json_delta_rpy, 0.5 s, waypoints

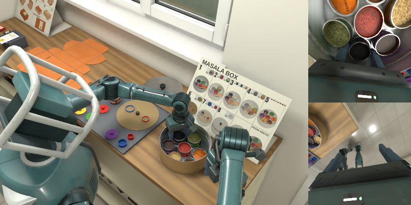R 442 -237 290, 0 0 -100, 0 -100 0, 110. L 547 158 32, 0 0 -100, -99 14 0, 61. Base. Camera 86 -553 1035, 31 65 -69, 90 -43 0

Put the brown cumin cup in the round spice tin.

{"right": {"position": {"x": -0.1, "y": -0.1, "z": 0.1}}, "left": {"position": {"x": -3.1, "y": 6.4, "z": 89.9}, "rotation": {"roll": -0.1, "pitch": 0.1, "yaw": 0.0}}}
